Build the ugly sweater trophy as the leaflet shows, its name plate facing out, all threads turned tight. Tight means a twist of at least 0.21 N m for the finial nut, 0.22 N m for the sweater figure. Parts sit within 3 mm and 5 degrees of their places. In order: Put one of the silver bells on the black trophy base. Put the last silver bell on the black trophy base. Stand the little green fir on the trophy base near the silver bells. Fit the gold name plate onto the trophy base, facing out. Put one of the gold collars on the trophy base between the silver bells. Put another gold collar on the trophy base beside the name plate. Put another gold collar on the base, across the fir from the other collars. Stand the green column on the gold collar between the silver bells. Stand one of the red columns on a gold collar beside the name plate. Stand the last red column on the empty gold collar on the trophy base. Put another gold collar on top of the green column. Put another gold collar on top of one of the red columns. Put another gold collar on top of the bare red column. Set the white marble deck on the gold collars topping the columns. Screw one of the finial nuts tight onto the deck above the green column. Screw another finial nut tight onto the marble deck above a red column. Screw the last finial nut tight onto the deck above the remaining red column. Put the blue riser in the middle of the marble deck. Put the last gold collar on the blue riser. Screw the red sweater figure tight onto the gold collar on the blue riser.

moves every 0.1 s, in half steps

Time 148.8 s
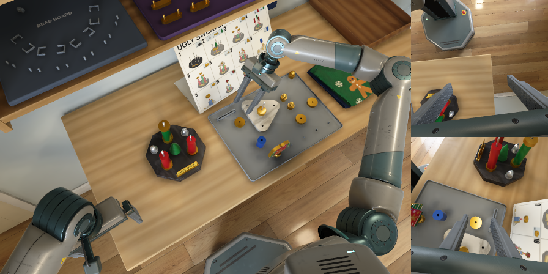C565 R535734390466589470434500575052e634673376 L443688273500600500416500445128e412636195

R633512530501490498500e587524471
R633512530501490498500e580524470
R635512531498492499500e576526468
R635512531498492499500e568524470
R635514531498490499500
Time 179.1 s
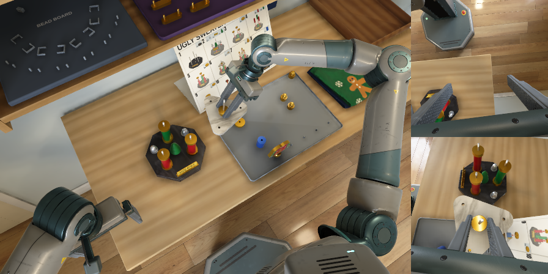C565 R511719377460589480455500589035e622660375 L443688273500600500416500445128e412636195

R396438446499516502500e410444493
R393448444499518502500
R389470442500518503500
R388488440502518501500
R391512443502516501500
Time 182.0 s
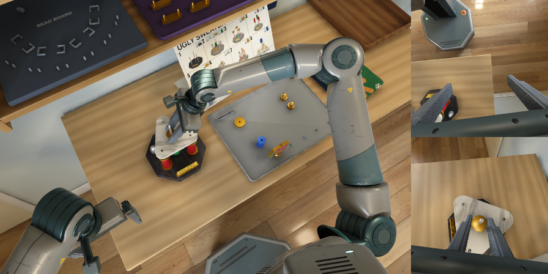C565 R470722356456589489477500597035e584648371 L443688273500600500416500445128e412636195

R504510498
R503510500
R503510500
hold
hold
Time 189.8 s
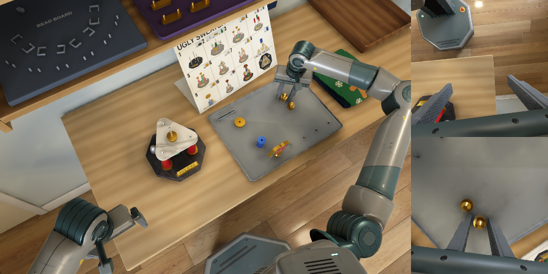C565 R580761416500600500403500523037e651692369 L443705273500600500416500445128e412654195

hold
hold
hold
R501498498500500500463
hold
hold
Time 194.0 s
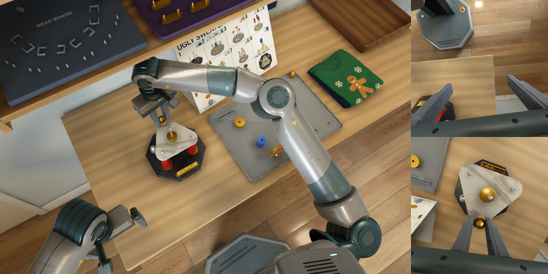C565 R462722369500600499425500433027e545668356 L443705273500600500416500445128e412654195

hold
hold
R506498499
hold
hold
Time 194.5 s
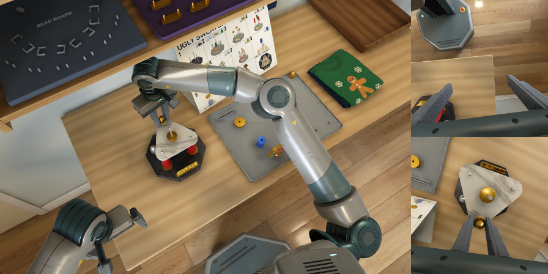C565 R462722369501600500425500433027e546668356 L443705273500600500416500445128e412654195

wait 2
R504502501502500501500
R506506502
R506510502
R506512499
hold
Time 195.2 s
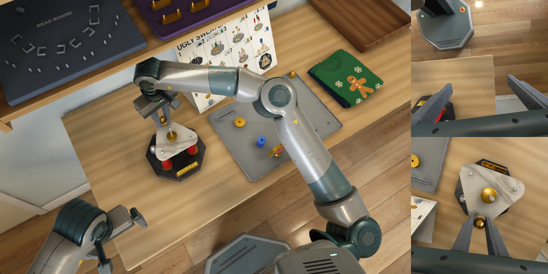C565 R463723370500600500425500433027e547669357 L443705273500600500416500445128e412654195

hold
hold
R503498500
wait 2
R503504500
R503508500
R503508500
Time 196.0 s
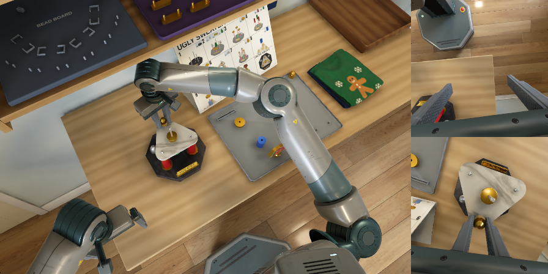C565 R463725370500600500425500433027e547669358 L443705273500600500416500445128e412654195

hold
hold
R504498498500548500500
R504500498500596500500
R504500498500632500500
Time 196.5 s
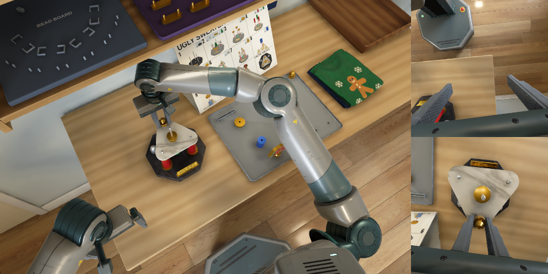C565 R463726370500600500408500461027e547669358 L443705273500600500416500445128e412654195

R504500498500642500500e494478484
R504500498501646498500
R504500498500646500500
R504500498500646500500
R502500497500646500500
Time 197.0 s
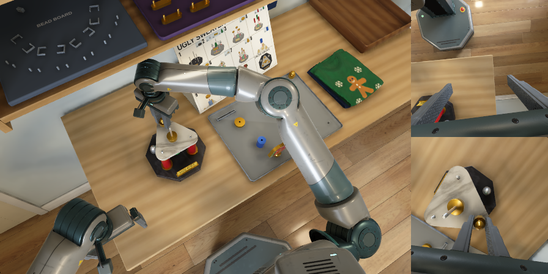C565 R463726370500600500422500562027e547664355 L443705273500600500416500445128e412654195

R502500497500646500500
R501500498500646500500e491480479
R501500498500646500500
R501500498500648500500
R501500498500648500500
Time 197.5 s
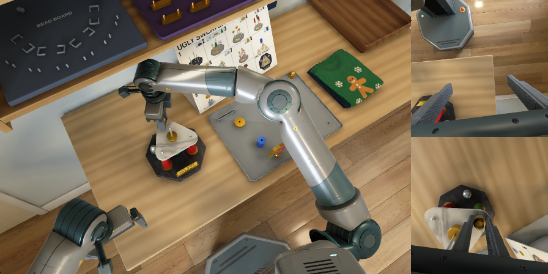C565 R463726370500600500518500598027e546659351 L443705273500600500416500445128e412654196

R501500498500646500500e490478476 L503498500
R501500498500646500500
R501500498500646500500
R501500498500646500500e486478471
R501500498500646500500
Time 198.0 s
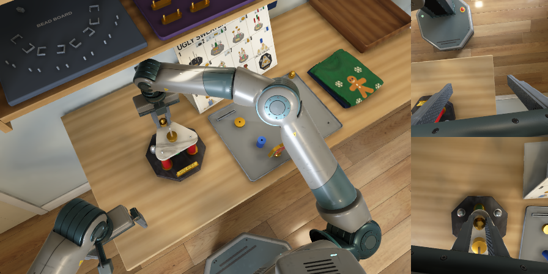C565 R463726370500600500591500541027e545653346 L443705273500600500416500445128e412654195

R501500498500646500500
R501500498500646500500
R500500500500646500500e478484462
R502500501500646500500
R502500501500644500500
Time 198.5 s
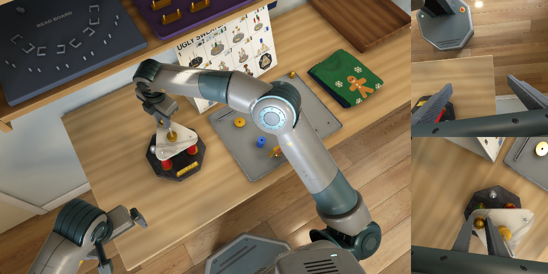C565 R463726370500600500579500439027e542648338 L443705273500600500416500445128e412654195

R503500500500638500500
R503500500500600500500
R503500500500554500500
hold
hold
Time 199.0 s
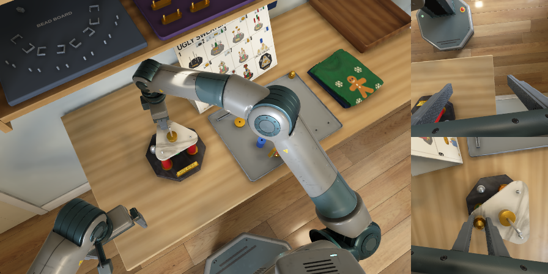C565 R463726370500600500526500403027e540646333 L443705273500600500416500445128e412654196

hold
R503500500500540500500e502514518
R503500500500574500500e508520530
R503500500500570500500
R503500500500540500500e503514520
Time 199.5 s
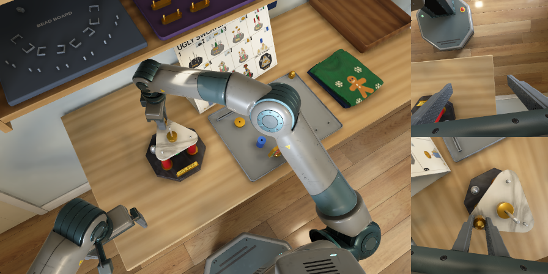C565 R463726370500600500492500400027e541647336 L443705273500600500416500445128e412654196

hold
hold
hold
hold
R503500500500454500510e503518520
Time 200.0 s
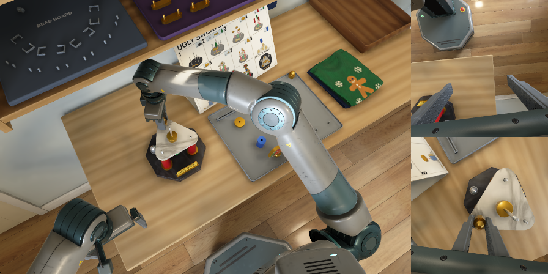C565 R463726370500600500490500400029e542647337 L443705273500600500416500445128e412654195

R503500500500406500500e513532541
R502500501500370500500
R502498501500360500500
R503496500502358501500
R501496498499358502500
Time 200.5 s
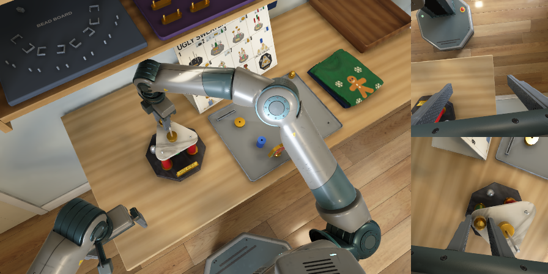C565 R463726370500600500574500433037e545653345 L443705273500600500416500445128e412654195

R504498498499356502500
R503498500500356500500
R503498500500358500500
R501498498500358500500e498528516
R503498500500358500500
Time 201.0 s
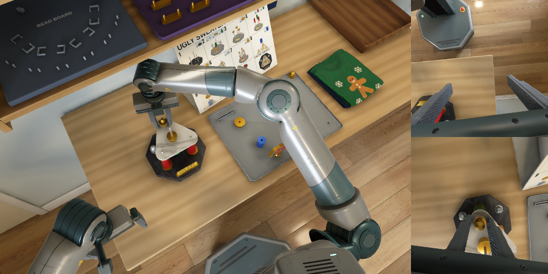C565 R462726369500600500598500522037e546659351 L443705273500600500416500445128e412654195

R503498500499356502500
R504498498499356502500
R504500498500358500500
R504498498500364500500e495516507
R503498500500370500500
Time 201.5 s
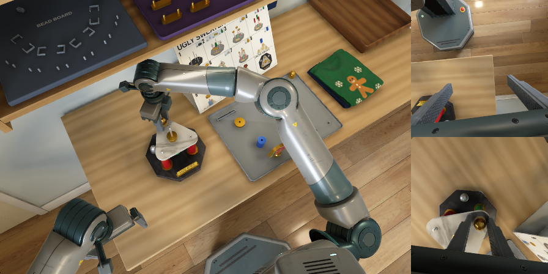C565 R463726369500600499530500595037e546664355 L443705273500600500416500445128e412654195

R503496500500368500500
R503498500500364500500
R503498500499360502500
R504498501500358500500e494522508
R503498500500358500500
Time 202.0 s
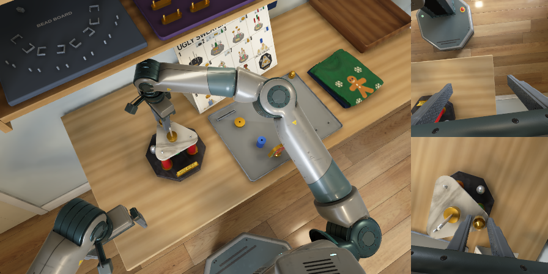C565 R463726370501600500428500569037e546668357 L443706273500600500416500445128e412654195

R504498498500356500500
R503498500500356500500
R503498500500356500500
R503500500500358500500
R503498500500358500500e493516503
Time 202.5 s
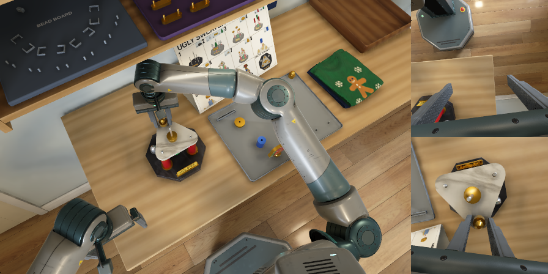C565 R463726369500600500404500471037e546672359 L443705273500600500416500445128e412654195

R503498500500390500500
R503498500500436500500
hold
hold
hold
hold
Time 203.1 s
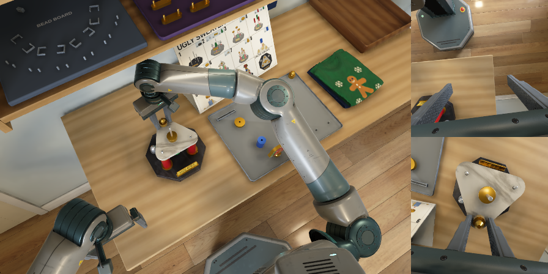C565 R462726370500600500422500437037e546673359 L443705273500600500416500445128e412654195

R504498498500548500463
R504498498500594500500
R504498498500630500500
R502498497500640500500
R502498497500644500500
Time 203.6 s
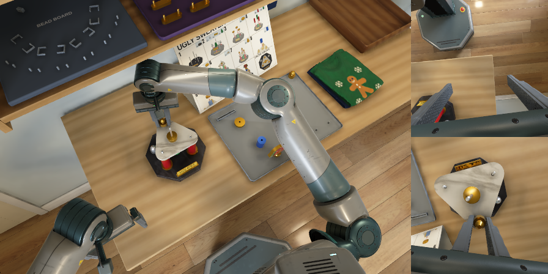C565 R463726370501600500400501496027e546672358 L443705273500600500416500445128e412654195

R502498497500644500500e495480487
R500498497500646500500
R500498497500644500500
R500498497500644500500
R500498497500644500500
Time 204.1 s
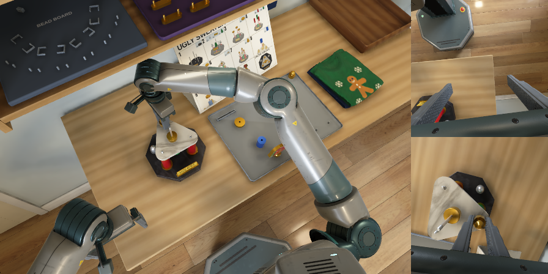C565 R463726370501600500448501585027e546667356 L443705273500600500416500445128e412654195

R500498497500646500500
R498498499500646500500e494478484
R498498499500644500500
R498498499500644500500
R498498499502644501500
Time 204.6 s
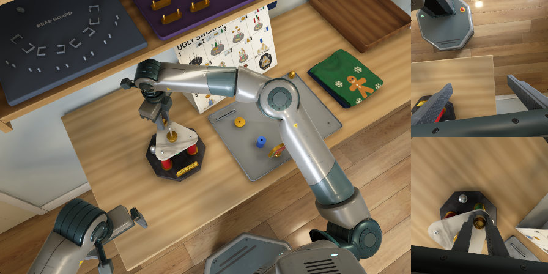C565 R463726369500600499540501592027e546662353 L443705273500600500416500445128e412654195

R498498499502644501500
R497498500502644501500e490476476
R499498502502646501500
R499498502502646501500
R499498502500644500500
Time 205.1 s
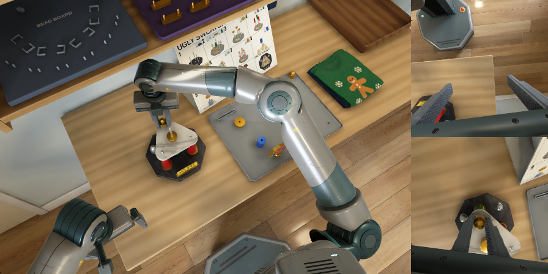C565 R463726369500600499600500509027e546657349 L443705273500600500416500445128e412654195

R500498500500644500500
R500498500501644498500
R502498501501644498500e479476463
R502498501501638498500
R502498501500598500500
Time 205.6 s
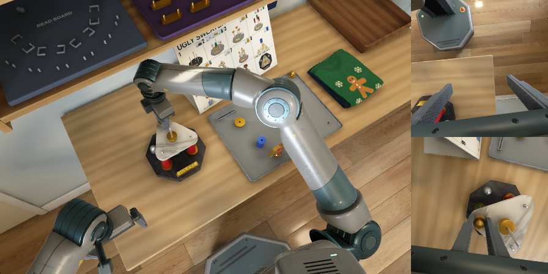C565 R463726369499600500548500412027e544651343 L443705273500600500416500445128e412654195

R502498501500552500500
hold
hold
hold
hold
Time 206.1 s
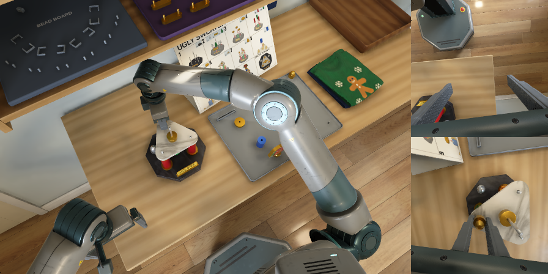C565 R463726369500600500527500404027e543650341 L443705273500600500416500445128e412654195

R503498500500452500510e503526524
R503498500500406500509
R502498501500370500500
R502498501500360500500
R503496500502358501500
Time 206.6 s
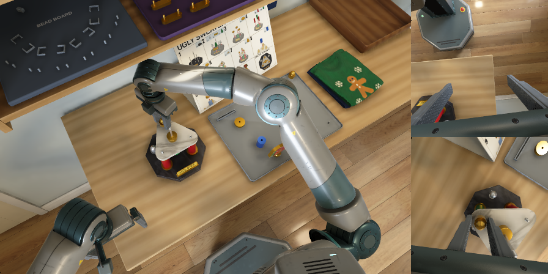C565 R462726370500600500585500447036e545655347 L443705273500600500416500445128e412654195

R504498498502358501500
R504498498500356500500
R503498500500356500500
R503498500500356500500
R503498500499358502500
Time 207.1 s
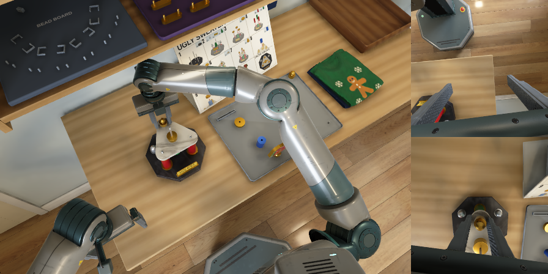C565 R462726370500600500588500548036e546661352 L443705273500600500416500445128e412654195

R504498498500364500500e495524514
R504498498500370500500
R503498500500370500500e494514505
R503500500500364500500
R503498500500360500500
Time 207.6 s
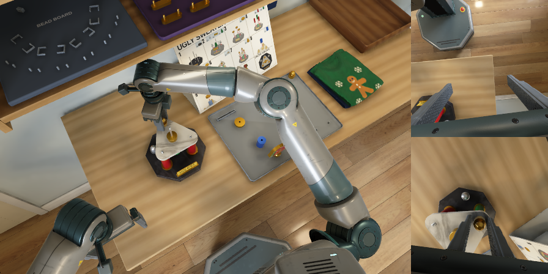C565 R462726369500600500508500600036e546664355 L443705273500600500416500445128e412654195

R504498498500358500500
R503498500500358500500
R504498501500356500500e493522507
R503498500500356500500
R504498498500356500500
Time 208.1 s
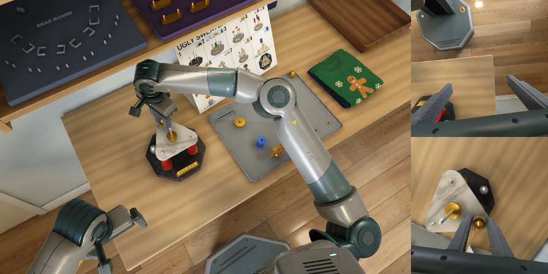C565 R462726370500600500424500565036e546669357 L443706273500600500416500445128e412654195

R504498498500358500500
R503498500500358500500
R503500500500356500500
R503500500500356500500e492518504
R503498500500356500500
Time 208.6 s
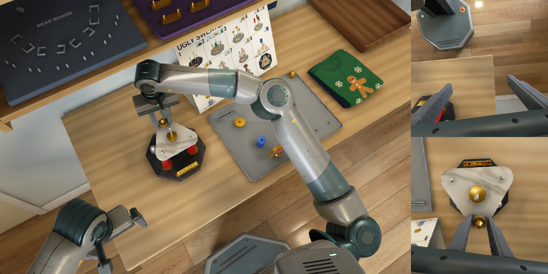C565 R462726370500600500410500455036e546673359 L443705273500600500416500445128e412654195

R503498500500358500500
R503498500500390500500
R503498500500436500500
R503498500
hold
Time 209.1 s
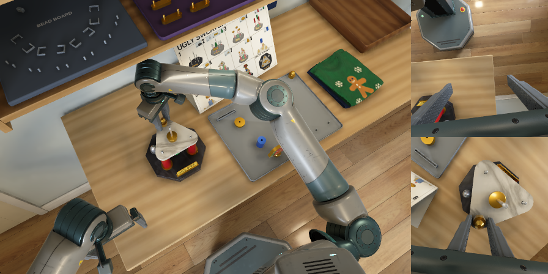C565 R462726370500600500451500413036e546675360 L443705273500600500416500445128e412654195

hold
hold
R503498500500548500464
R504498498500594500500
R504498498500630500500
R504498498500640500500e497482490
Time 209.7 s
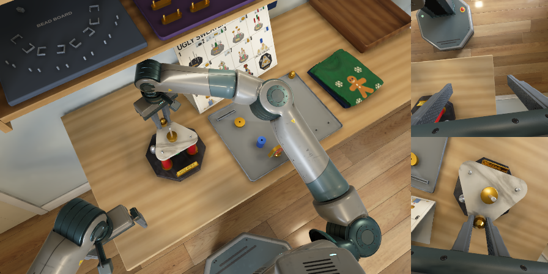C565 R463726370500600500426500433027e546674360 L443705273500600500416500445128e412654195

R502498497500642500500
R502498497500642500500
R502498497500642500500
R501498496500644500500
R501498496500644500500
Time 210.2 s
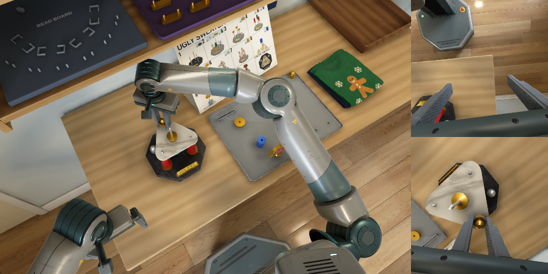C565 R463726370500600500409500540027e547670358 L443705273500600500416500445128e412654195

R500498497500644500500e493480485
R500498497500642500500
R500498497500642500500
R500498497500642500500
R498498499500644500500
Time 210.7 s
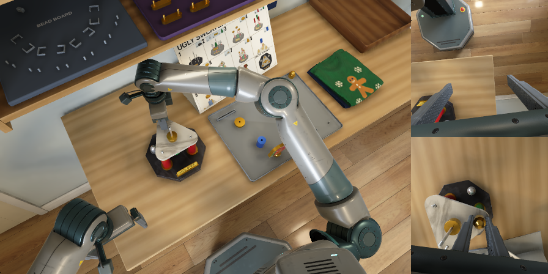C565 R463726370500600500480500598027e547666356 L443705273500600500416500445128e412654195

R497498498500644500500e491480481
R498498499500644500500
R497498500500642500500
R497498500502642501500
R497498500502644501500
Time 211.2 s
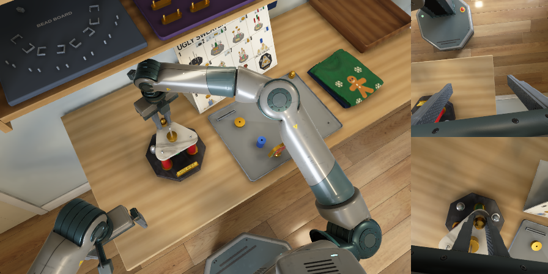C565 R463726369501600499582500558027e546661353 L443705273500600500416500445128e412654195

R499498502502644501500e493474475
R499498502502644501500
R499498502502642501500
R499498502503642500500
R500498503503642500500
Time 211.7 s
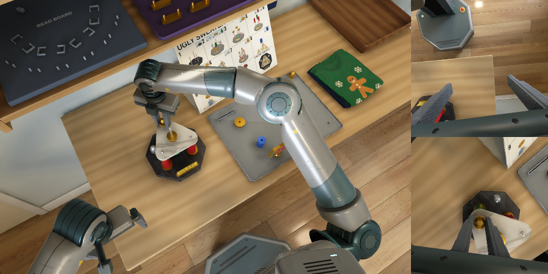C565 R463726369500600499591500458027e546655348 L443705273500600500416500445128e412654195

R502498501501644498500
R502498501500636500500
R502498501500598500500
hold
hold
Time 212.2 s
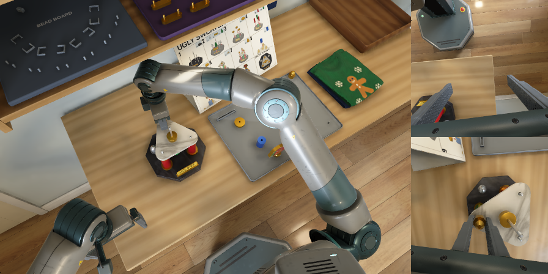C565 R462726369499600500529500404027e544651343 L443705273500600500416500445128e412654195

hold
hold
hold
R503498500501452498510
R503498500501406498509e502530528
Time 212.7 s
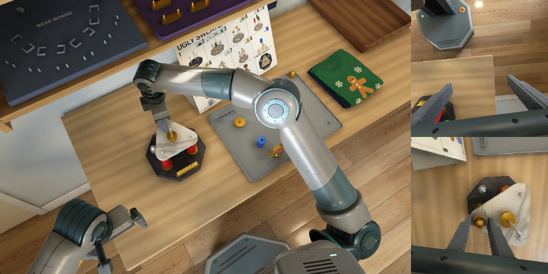C565 R462726369500600500540500408037e544651343 L443705273500600500416500445128e412654195

R503498500500370500500
R502498501499360502500
R504498501499358502500
R503498500500358500500
R503498500502356501500
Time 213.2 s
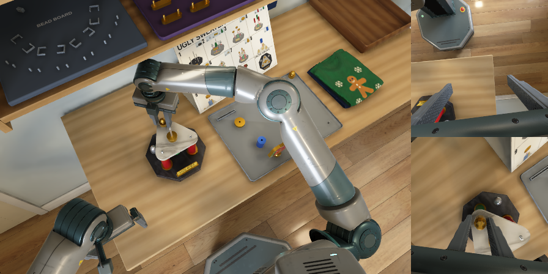C565 R462726370500600499597500476036e546658350 L443705273500600500416500445128e412654195

R503498500502356501500
R503498500500356500500
R504500498500358500500e494528513
R502498497500364500500
R504498498500370500500e494516505
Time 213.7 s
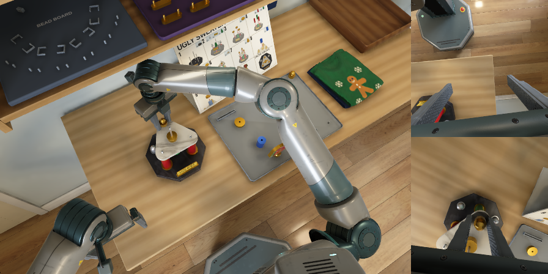C565 R462726369500600500562500579036e546664354 L443706273500600500416500445128e412654195

R503498500500370500500
R503498500499364502500
R503498500499360502500
R503498500500358500500e494522508
R503498500500358500500
